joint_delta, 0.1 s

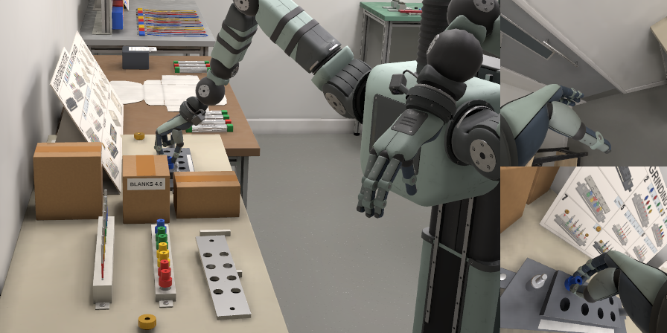R joints 146 37 -64 109 -30 12 -14, 311 -612 53, 4 3 -100, 71 -70 0, 8, tips 13 26 104, 20 47 106, 5 46 105, -9 35 48. L joints 166 55 44 98 80 -13 -43, 470 381 330, 0 0 -100, -97 -23 0, 81, tips 13 10 103, 18 -89 104, 3 -89 105, -11 -90 102. Torso joints 727. Base. Camera 1155 1148 718, -49 -80 -33, -86 51 4

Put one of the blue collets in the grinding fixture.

R500500500500500500500492t500502500i500498500m500499499r500500500 B500500500
